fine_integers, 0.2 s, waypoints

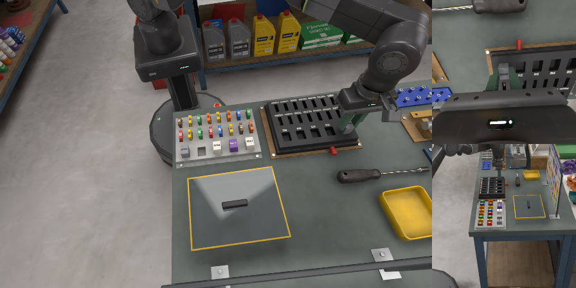R 640 457 62, 1 0 -100, -11 -99 0, 21. Base. Camera 926 81 588, -52 3 -86, 21 97 -9
64037,45723,6238,-31329,1775,-98,2071,0,0,0

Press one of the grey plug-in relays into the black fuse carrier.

63952,45640,4764,-31369,1856,62,0,72,59,-1
